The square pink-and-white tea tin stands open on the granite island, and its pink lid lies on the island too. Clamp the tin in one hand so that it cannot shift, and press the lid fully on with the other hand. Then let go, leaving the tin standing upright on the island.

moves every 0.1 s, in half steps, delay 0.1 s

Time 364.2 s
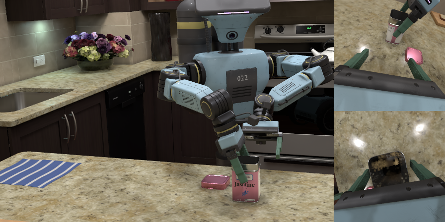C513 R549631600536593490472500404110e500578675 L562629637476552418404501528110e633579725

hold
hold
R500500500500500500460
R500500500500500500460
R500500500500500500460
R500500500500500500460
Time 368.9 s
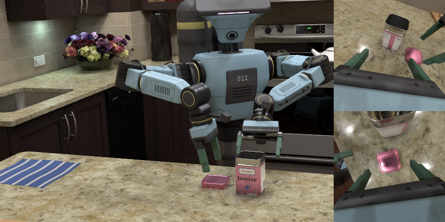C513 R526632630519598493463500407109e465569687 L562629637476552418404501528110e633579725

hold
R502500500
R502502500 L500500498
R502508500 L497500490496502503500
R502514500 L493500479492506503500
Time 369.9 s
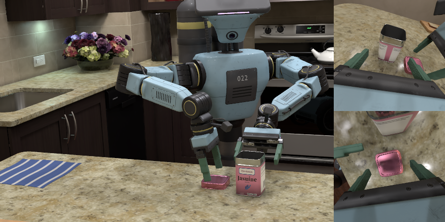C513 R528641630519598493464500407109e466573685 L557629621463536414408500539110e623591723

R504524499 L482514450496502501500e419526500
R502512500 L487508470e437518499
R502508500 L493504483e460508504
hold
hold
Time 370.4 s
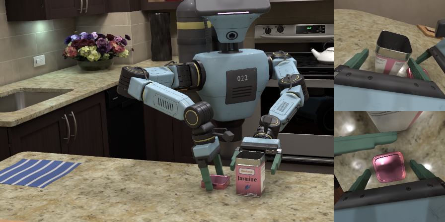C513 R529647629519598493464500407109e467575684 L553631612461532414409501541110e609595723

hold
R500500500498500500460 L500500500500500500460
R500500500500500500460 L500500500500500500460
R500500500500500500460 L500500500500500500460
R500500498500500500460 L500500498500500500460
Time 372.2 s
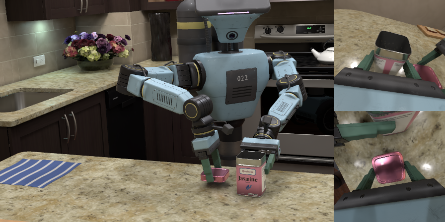C513 R528636630519598492461500408081e465571686 L553631612461532414409501541073e609595723

R498448498500532500500e497470509
R498454498500538500500
R500454498500538500500
R502456498502538500500
R505454495500538500500
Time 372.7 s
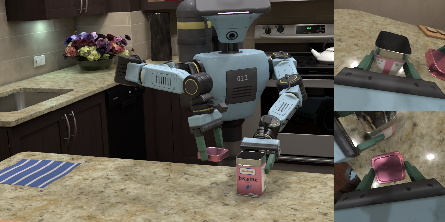C513 R527622629516598486434500425081e465564688 L553631612461532414409501541073e609595723

R509456493500538500500
R511458490500538500500
R516462487500536500500
R522464485500536500500
R530472481500538500500
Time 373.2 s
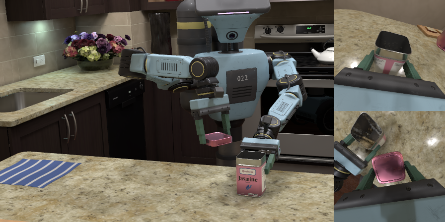C513 R531609626509598482410500456081e471558686 L553631612461532414409501541073e609595723

R533480479500538500500
R535488479500538500500
R537496478500538500500e557484487
R537502476500536500500
R539502476500536500500
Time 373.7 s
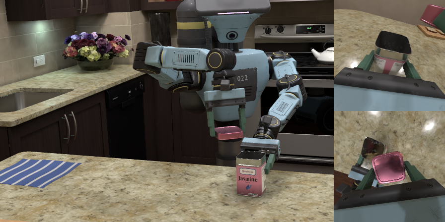C513 R541606620502598480400500492081e486554683 L553631612461532414409501541073e609595723

R537504478500538500500
R537504478498538500500
R537506478498538500500
R535508479500536500500
R526518484500532500500
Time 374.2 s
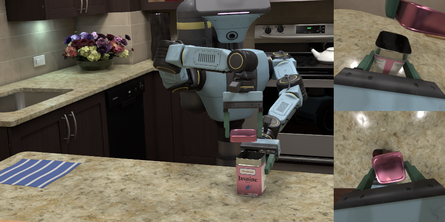C513 R551608614494598481404500528081e504555680 L553631612461532414409501541073e609595723

R515524490500528500500
R505520495498516500500
R502512500
R500506500
hold
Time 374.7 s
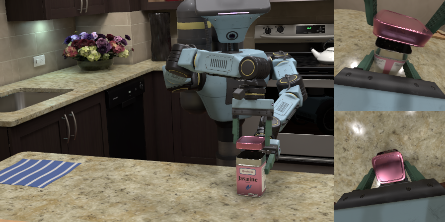C513 R553612613491598481408500540081e509558679 L553631612461532414409501541073e609595723

hold
hold
hold
R497510492500502500500
R494520485
R496522488
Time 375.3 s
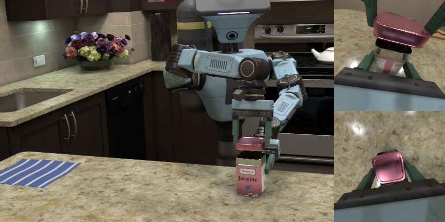C513 R553614611491598481409500541081e510560678 L553631612461532414409501541073e609595723

R499520496
R500516500
R500514500
R500516500
R500516500
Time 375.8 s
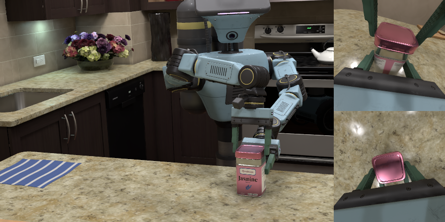C513 R553619610491598481409500541081e509562678 L553631612461532414409501541073e609595723

R500510500
hold
hold
R500506500
R500514500
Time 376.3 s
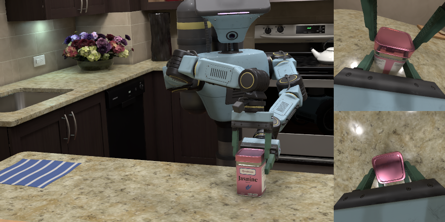C513 R553621610491598481409500541081e509562677 L553631612461532414409501541073e609595723

R498520500
R498520500
R498526498
R498528498
R498530498502500500500
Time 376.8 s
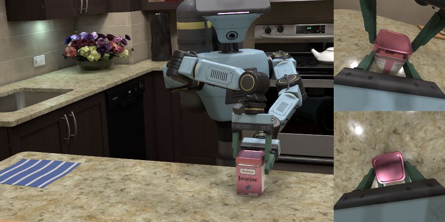C513 R553622611491598480409500541081e509563677 L553631612461532413409501541073e608595723

hold
hold
R498514498
R498502500500500502500
R498498500
hold
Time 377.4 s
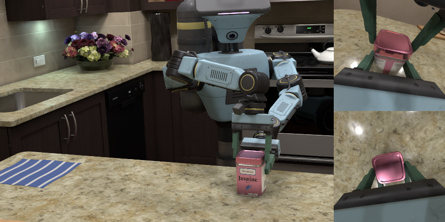C513 R553622611491598481409500541081e509563677 L553631612461532414409501541073e609595723

hold
R500498500500500502524 L500500500500500500527
hold
hold
hold
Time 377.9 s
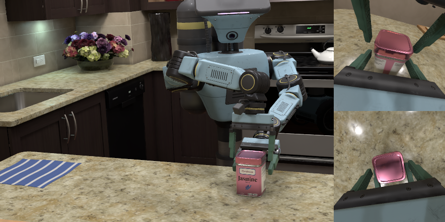C513 R553622611490598481409499541105e509563677 L553631612461532414409501541100e609595723

hold
hold
R500492502 L505498509
R501480504 L512492525
R505460507 L520482541
R506440513 L527474559
